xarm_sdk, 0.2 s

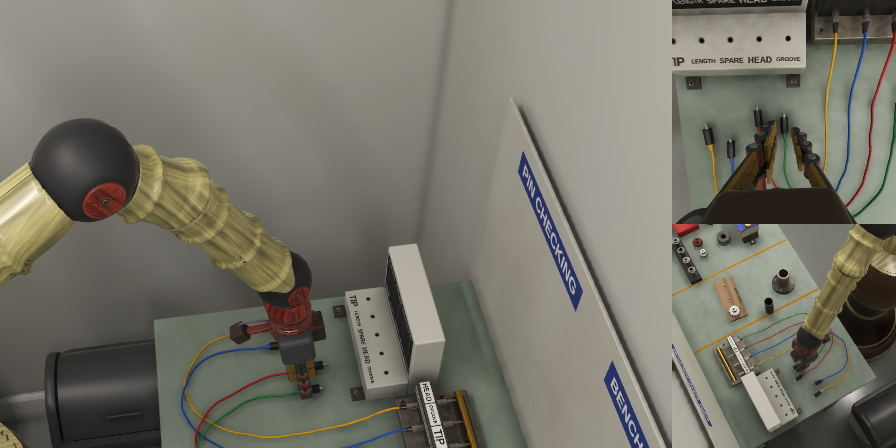R 598 136 37, 11 -1 -99, -11 -99 0, 24. Camera 355 -683 1400, 22 62 -75, 95 -31 3
arm.set_servo_cartesian([598.5, 136.3, 37.0, -179.9, -6.1, -6.6])
arm.set_gripper_position(152)

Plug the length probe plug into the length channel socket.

arm.set_servo_cartesian([598.5, 136.5, 25.0, -179.9, -6.2, -6.6])
